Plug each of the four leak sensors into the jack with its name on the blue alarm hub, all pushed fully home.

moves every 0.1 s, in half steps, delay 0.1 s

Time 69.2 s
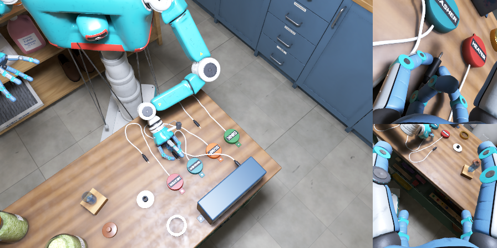C564 R363691384578554469444539427126t500427623i572500623m500572623r428500623e275705435 L487770348553556437536417457065t500597606i512500623m500518578r488500624e515730424

Li487500496r513500495
Lr514500494
Li486500495r514500494
Li485500493
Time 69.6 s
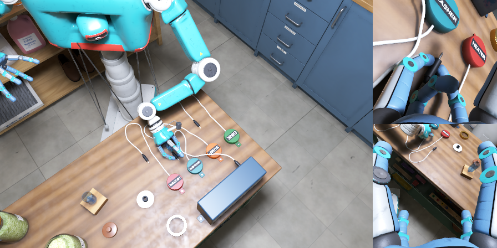C564 R363691384578554469444539427126t500427623i572500623m500572623r428500623e275705435 L487770348553556437536417457065t500597606i510500625m500518578r489500624e515730424

hold
hold
hold
L500492500
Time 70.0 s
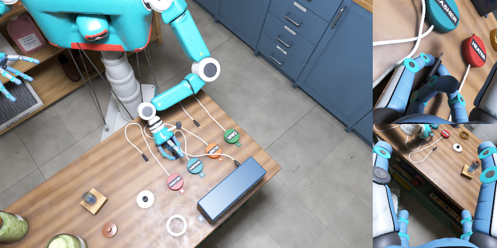C564 R363691384578554469444539427126t500427623i572500623m500572623r428500623e275705435 L487770348553556437536417457065t500597606i510500625m500518578r489500625e515730424

L503482499
L504466495500500500500
L506456492502502501500
L517452477505502504500
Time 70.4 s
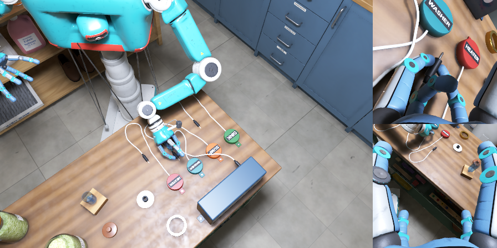C564 R363691384578554469444539427126t500427623i572500623m500572623r428500623e275705435 L487766347553557437536418457066t500597606i509500625m500517579r489500625e516729424

L528454455507502505500
L537466435507502505500
L543478421507502505500
L538488418507502505500
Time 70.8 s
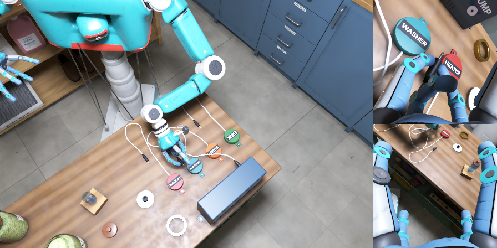C564 R363691384578554469444539427126t500427623i572500623m500572623r428500623e275705435 L494758336550561439539421452066t500597606i509500625m500517579r489500625e519722419

L529494423507502505500
L525500437505502504500
L525502452503502503500
L522502468
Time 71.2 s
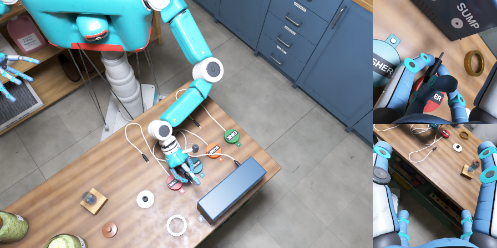C564 R363691384578554469444539427126t500427623i572500623m500572623r428500623e275705435 L501758320547566442541425448066t500597606i509500625m500517579r489500625e515716411

L516500479
L508498491
hold
L502496501
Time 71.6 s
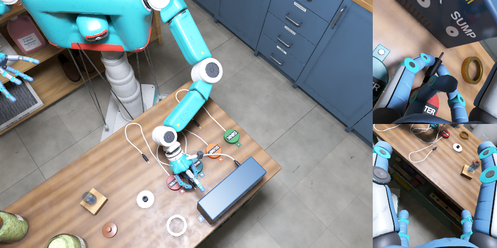C564 R363691384578554469444539427126t500427623i572500623m500572623r428500623e275705435 L503758317547566442541425448066t500597606i509500625m500517579r489500625e515716410

hold
L503496499
L511496490502498501500
L520496478503494503500
L524496475505494504500
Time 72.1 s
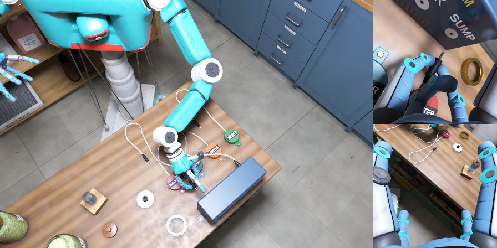C564 R363691384578554469444539427126t500427623i572500623m500572623r428500623e275705435 L505758316547567442542426448066t500597606i509500625m500517579r489500625e514715409

L524494475505494504500
L518496479
L510500487
L506502492
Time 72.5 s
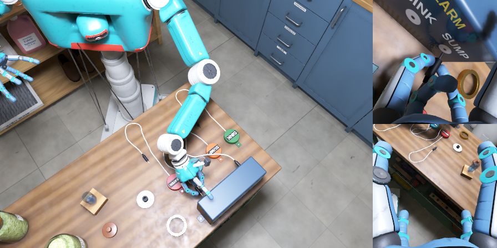C564 R363691384578554469444539427126t500427623i572500623m500572623r428500623e275705435 L510758310547570446546428448066t500597606i509500625m500517579r489500625e511712405

L503502493
L502500494
L504498495
hold
